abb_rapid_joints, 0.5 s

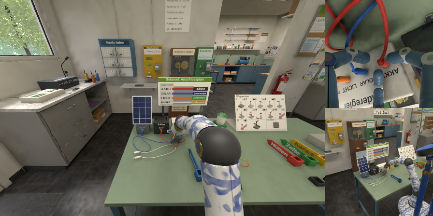R joints -7 23 -2 97 -6 22 -22, 676 41 804, 62 0 -78, 66 53 53, 29, tips 0 -24 132, 20 11 133, -19 10 132. Torso joints 273. Base. Camera 32 150 1328, 90 -1 -45, -1 -100 0
MoveAbsJ [-6.9,22.7,-2.4,97.2,-6.2,22.0,-21.9], vmax, fine, tool0;
g_MoveTo 29.4;
Set_thumb [0.0,-24.1,132.3];
Set_index [20.0,11.3,132.6];
Set_middle [-18.6,9.8,131.5];
Set_torso [273.0];
Set_base [0.0,0.0,0.0];

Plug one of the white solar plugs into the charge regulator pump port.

MoveAbsJ [-7.1,21.2,-2.4,99.4,-6.4,21.4,-21.8], vmax, fine, tool0;
g_MoveTo 30.9;
Set_thumb [0.0,-23.0,133.0];
Set_index [20.4,11.2,132.9];
Set_middle [-20.6,12.2,133.0];
Set_base [0.1,0.0,0.0];
